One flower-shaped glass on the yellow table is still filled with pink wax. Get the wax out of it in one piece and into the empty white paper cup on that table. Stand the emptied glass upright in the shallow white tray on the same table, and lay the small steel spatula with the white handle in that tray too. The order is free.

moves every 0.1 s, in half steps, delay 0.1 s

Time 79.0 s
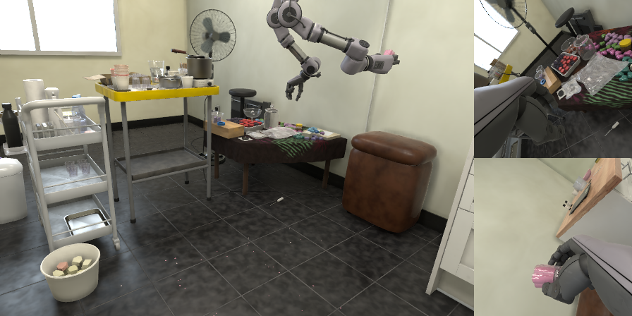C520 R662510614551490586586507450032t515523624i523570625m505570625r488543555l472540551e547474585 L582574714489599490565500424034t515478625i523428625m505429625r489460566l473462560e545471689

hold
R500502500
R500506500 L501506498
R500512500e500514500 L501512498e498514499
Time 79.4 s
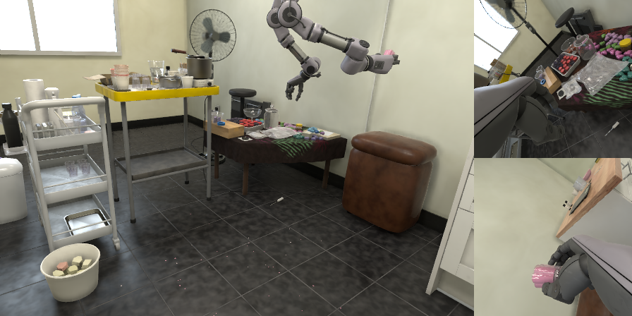C520 R662510614551490586586507450032t515523624i523570625m505570625r488543555l472540551e547474585 L582574714489599490565500424034t515478625i523428625m505429625r489460566l473462560e545471689

R500520500e499524502 L501520498e497522500
R500526500e498530503 L499526502e496530499
R500532500e499534502 L499532502e498532499
R500538500e500540500 L500540500e500540500
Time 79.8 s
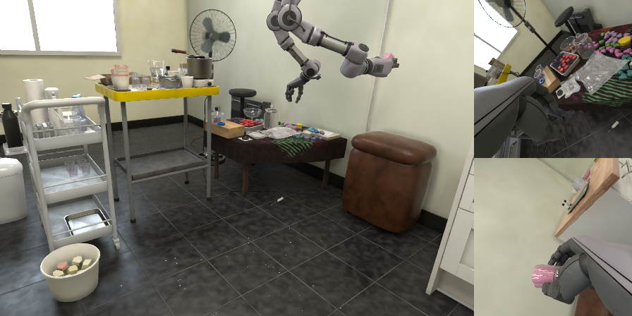C520 R662515614551490586586507450032t515523624i523570625m505570625r488543555l472540551e547480585 L582579714489599490565500424034t515478625i523428625m505429625r489460566l473462560e545477689

R500544500e501542498 L500546500e501544498
R500550500e505544497 L500550500e506544499
R500554500e507544495 L502552501e508546499
R500548500e504544498 L502548501e504544498
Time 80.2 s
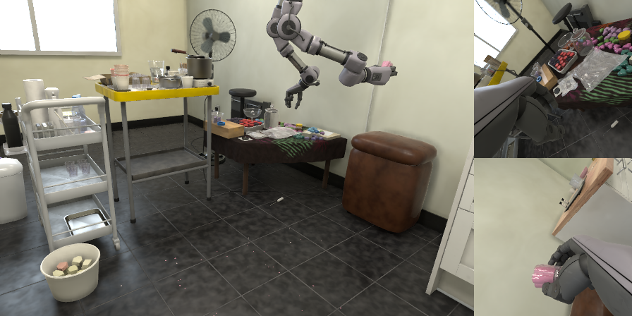C520 R662523614551490586586507450032t515523624i523570625m505570625r488543555l472540551e547486585 L582587714489599490565500424034t515478625i523428625m505429625r489460566l473462560e546484689

R500542500e501542498 L500544500e501542498
R500542500t507539483e500542500 L498542499e498542499
R500542500e500542500 L500542500e498542499
R501540498e499542502 L500540500e496542499
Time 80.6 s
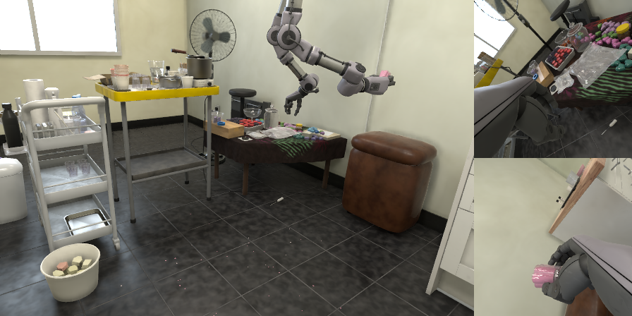C520 R662533614551490586586507450032t515524624i523570625m505570625r488543555l472540551e548495584 L582597714489599490565500424034t515478625i523428625m505429625r489460566l473462560e547493689

R500542500e499544502 L500542500e497544500
R500544500t504532488i499483495m499484494l500500499e499544502 L500542500e498544499
R500544500t503526491i500486496m499487495e502544501 L500544500e501544498
R502542501i500486496m499487495e500542500 L500544500e498542499
